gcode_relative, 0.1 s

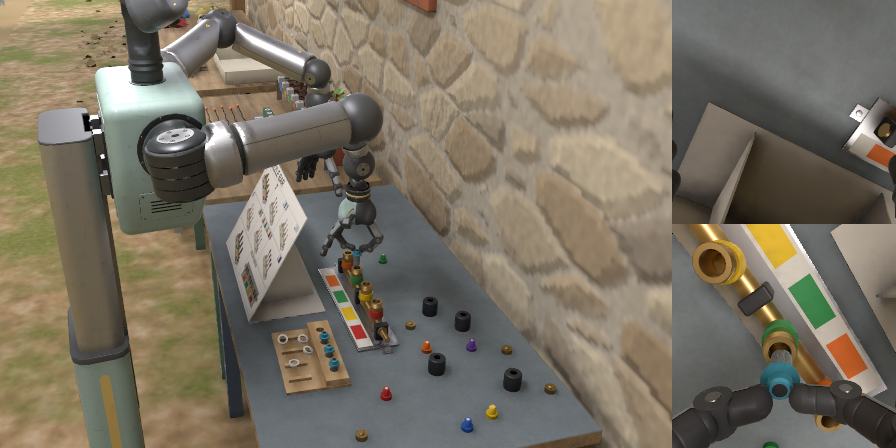R 516 59 131, -2 0 -100, -82 57 1, 8, tips 0 -16 129, 23 79 145, 0 10 130, -23 79 145. L 520 339 201, 1 0 -100, 33 -94 1, 126, tips 0 76 145, 23 -74 147, 0 -74 147, -23 -74 147. Base. Camera -68 -1409 1006, 30 84 -45, 94 -34 0

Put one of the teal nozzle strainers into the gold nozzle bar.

T1 G91 G1 X-0.1 Y0.8 Z-3.8 A-0.5 B-0.3 C0.0 S0.0
